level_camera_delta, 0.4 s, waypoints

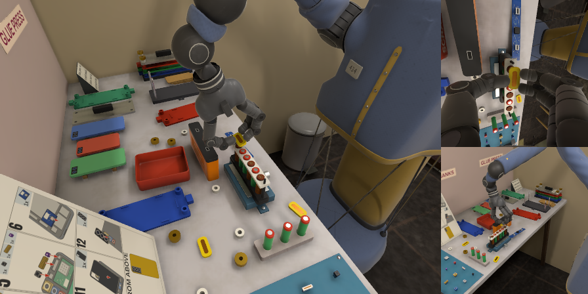R 38 410 495, 35 93 13, 87 -37 34, 15, tips 0 -20 158, 15 18 160, -15 18 160. Camera 530, -2 66 75, 100 2 0

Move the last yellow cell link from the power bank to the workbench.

R484473576495500513485t500503499i500498499m500497499
